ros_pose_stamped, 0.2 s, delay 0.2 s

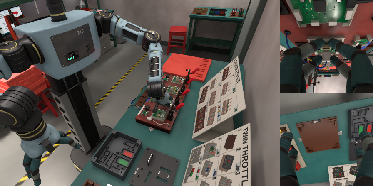R 418 -360 258, 0 0 -100, 0 100 0, 112, tips 19 -66 131, 19 66 131, -19 66 131, -19 -66 131. L 474 212 77, -9 58 -81, -99 -13 1, 5, tips 19 11 131, 19 -11 131, -19 -15 132, -19 14 132. Base. Camera 787 -400 707, -48 60 -64, 81 59 -5
right_pose: {position: {x: 0.4178, y: -0.3597, z: 0.2578}, orientation: {x: 0.000, y: -1.000, z: -0.001, w: 0.001}}
right_gripper: {position: 0.1117}
right_thumb: {thumb_x: 0.0186, thumb_y: -0.0658, thumb_z: 0.1312}
right_index: {index_x: 0.0186, index_y: 0.0657, index_z: 0.1312}
right_middle: {middle_x: -0.0186, middle_y: 0.0657, middle_z: 0.1312}
right_ring: {ring_x: -0.0186, ring_y: -0.0657, ring_z: 0.1312}
left_pose: {position: {x: 0.4743, y: 0.2121, z: 0.0774}, orientation: {x: -0.713, y: 0.630, z: 0.234, w: 0.198}}
left_gripper: {position: 0.0053}
left_thumb: {thumb_x: 0.0186, thumb_y: 0.0109, thumb_z: 0.1313}
left_index: {index_x: 0.0186, index_y: -0.0107, index_z: 0.1311}
left_middle: {middle_x: -0.0186, middle_y: -0.0145, middle_z: 0.1320}
left_ring: {ring_x: -0.0186, ring_y: 0.0138, ring_z: 0.1319}
base: {forward: 0.0000, left: 0.0000, turn_left: 0.000}

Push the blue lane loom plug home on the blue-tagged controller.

right_pose: {position: {x: 0.4178, y: -0.3600, z: 0.2576}, orientation: {x: 0.000, y: -1.000, z: -0.001, w: 0.001}}
left_pose: {position: {x: 0.4748, y: 0.2127, z: 0.0712}, orientation: {x: -0.726, y: 0.611, z: 0.238, w: 0.207}}
left_gripper: {position: 0.0054}
left_thumb: {thumb_x: 0.0186, thumb_y: 0.0106, thumb_z: 0.1309}
left_index: {index_x: 0.0186, index_y: -0.0108, index_z: 0.1311}
left_middle: {middle_x: -0.0186, middle_y: 0.0110, middle_z: 0.1199}
left_ring: {ring_x: -0.0186, ring_y: -0.0102, ring_z: 0.1199}
